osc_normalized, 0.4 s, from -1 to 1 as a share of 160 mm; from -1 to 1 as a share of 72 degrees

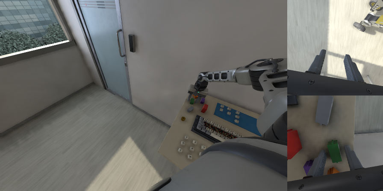R 397 -572 21, 0 0 -100, 78 62 0, 44. L 299 380 259, 0 0 -100, -94 -35 0, 44. Base. Head -25 45. Camera 114 -34 557, 64 -30 -71, -42 -91 0

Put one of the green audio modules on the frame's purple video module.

[-0.001, -0.004, -0.003, -0.004, 0.002, 0.003, 1.00, 0.000, 0.000, 0.000, 0.000, 0.000, 0.000, 0.20, 0.000, 0.000, 0.000, 0.000, 0.000]
